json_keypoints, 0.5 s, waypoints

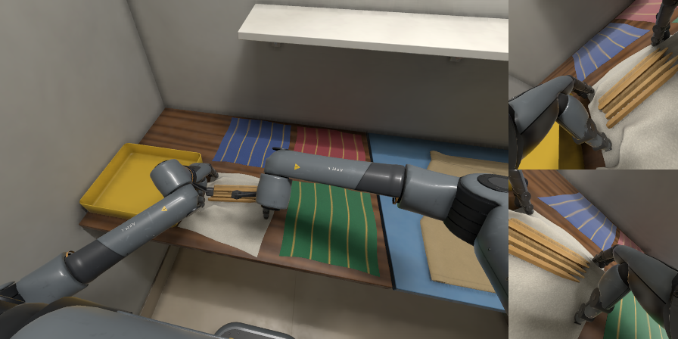R 514 46 16, 1 0 -100, 100 0 1, 96, tips 17 -13 121, 29 106 123, 6 107 125, -13 41 67. L 511 249 15, 2 -2 -100, -100 -1 -2, 96, tips 18 9 122, 29 -106 123, 6 -107 125, -13 -40 67. Base. Head 11 50. Camera 124 15 627, 63 13 -77, 20 -98 0
{"right": {"points": [513.2, 46.1, 135.5, 456.5, 45.5, 14.9, 572.5, 46.0, 16.1], "thumb": [16.6, -12.9, 121.5], "index": [29.1, 106.3, 123.3], "middle": [5.6, 107.0, 124.6], "ring": [-13.1, 40.5, 66.5]}, "left": {"points": [508.2, 252.0, 135.2, 452.7, 248.8, 14.1, 568.7, 249.7, 16.5], "thumb": [17.5, 8.7, 122.4], "index": [29.1, -106.0, 123.5], "middle": [5.6, -107.2, 124.8], "ring": [-13.1, -40.4, 67.0]}, "base": [0.0, 0.0, 0.000], "head": [0.199, 0.881]}

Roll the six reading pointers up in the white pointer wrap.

{"right": {"points": [515.0, 45.8, 132.1, 456.5, 45.2, 12.3, 572.5, 45.8, 11.8], "thumb": [16.7, -13.4, 122.4], "index": [29.2, 106.0, 123.5], "middle": [5.6, 105.1, 125.5], "ring": [-13.2, 40.5, 66.7]}, "left": {"points": [508.5, 251.4, 149.6, 457.4, 248.1, 28.5, 565.2, 249.1, 30.9], "thumb": [17.0, -1.5, 124.4], "index": [28.1, -100.0, 125.5], "middle": [5.6, -100.2, 124.8], "ring": [-13.2, -40.2, 66.5]}, "base": [-0.1, 0.0, 0.000]}
